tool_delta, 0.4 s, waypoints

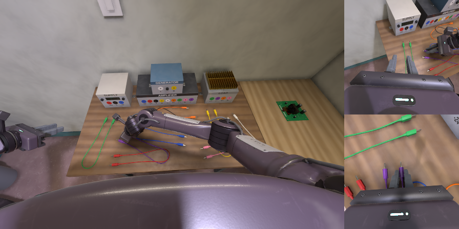R -247 679 296, -46 87 20, 40 0 91, 13. L -466 490 238, 27 69 67, 93 -1 -37, 26. Base. Camera 1476, 0 85 53, 100 0 0

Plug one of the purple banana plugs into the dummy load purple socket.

R502500495500500500487 L500500500 B500500500
